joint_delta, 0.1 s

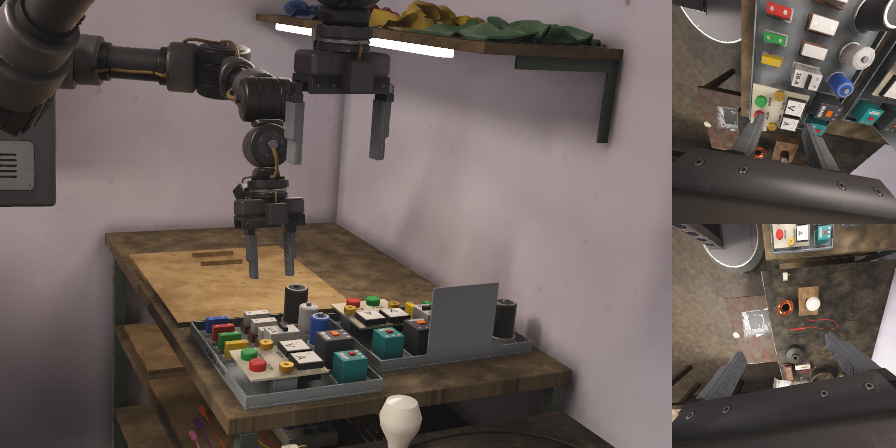R joints 153 46 -147 97 -83 38 -163, 461 -477 448, 0 0 -100, 97 26 0, 110. L joints 90 -9 -96 82 -71 -1 97, 477 -124 181, 4 -23 -97, 99 11 1, 53. Torso joints 844. Camera 128 -1478 628, 31 92 -25, 95 -30 7

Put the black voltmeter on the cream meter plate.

R500500500499500500499500 L572528447648505547625527
